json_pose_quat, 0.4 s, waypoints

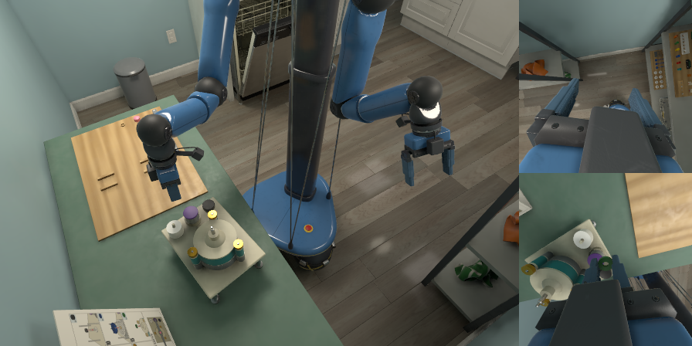R 599 -99 191, 7 1 -100, -62 -78 -5, 25. L 254 497 237, 24 40 -88, 66 -73 -15, 94. Base. Camera 936 401 930, -53 -34 -78, -50 87 -4
{"right": {"position": [0.599, -0.099, 0.191], "rotation": [0.015, -0.943, 0.331, -0.030], "gripper": 0.025}, "left": {"position": [0.254, 0.497, 0.237], "rotation": [0.150, -0.912, -0.333, -0.189], "gripper": 0.094}, "base": [0.000, 0.000, 0.000]}

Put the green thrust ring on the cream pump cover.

{"right": {"position": [0.638, 0.026, 0.230], "rotation": [-0.001, -0.977, 0.212, -0.001], "gripper": 0.017}}
